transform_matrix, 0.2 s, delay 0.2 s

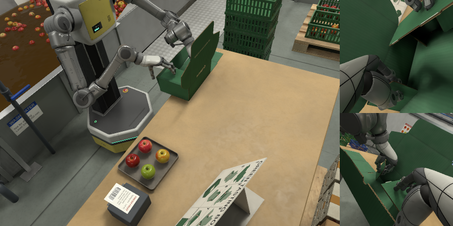R 570 -74 900, 28 17 -94, 83 46 33, 100, tips 9 -10 133, 25 99 138, 6 113 135, -11 113 131. L 707 92 854, 33 16 -93, -72 67 -15, 0, tips 17 -43 133, 26 -55 135, 7 -56 135, -11 -58 131. Base. Camera 1243 -937 1812, -41 52 -75, 85 52 -10
right matrix: -0.488 0.826 0.282 0.570 0.873 0.457 0.173 -0.074 0.014 0.330 -0.944 0.900; gripper: 0.100; thumb: 0.009 -0.010 0.133; index: 0.025 0.099 0.138; middle: 0.006 0.113 0.135; ring: -0.011 0.113 0.131
left matrix: -0.604 -0.724 0.335 0.707 -0.722 0.674 0.156 0.092 -0.338 -0.148 -0.929 0.854; gripper: 0.000; thumb: 0.017 -0.043 0.133; index: 0.026 -0.055 0.135; middle: 0.007 -0.056 0.135; ring: -0.011 -0.058 0.131
base: 0.000 0.000 0.000

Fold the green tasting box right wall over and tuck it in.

right matrix: -0.282 0.923 0.262 0.586 0.959 0.271 0.077 -0.056 0.000 0.273 -0.962 0.895; index: 0.026 0.102 0.137; middle: 0.006 0.112 0.136
left matrix: -0.606 -0.727 0.324 0.706 -0.725 0.672 0.150 0.092 -0.327 -0.144 -0.934 0.847; thumb: 0.009 -0.073 0.119; index: 0.021 -0.039 0.128; middle: 0.006 -0.047 0.130; ring: -0.011 -0.054 0.129
